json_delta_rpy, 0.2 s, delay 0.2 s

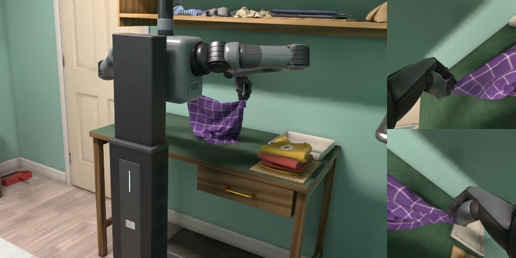R 492 -141 246, 1 1 -100, 100 -1 1, 0, tips 15 50 120, 24 55 124, 6 56 124, -13 51 121. L 495 156 243, 0 1 -100, -100 1 0, 0, tips 16 -48 120, 24 -56 124, 6 -56 124, -13 -52 121. Base. Camera -1201 -901 637, 82 49 -29, 52 -85 3

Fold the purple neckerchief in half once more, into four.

{"base": {"forward": -46.7, "left": 0.0, "turn_left": 0.0}}
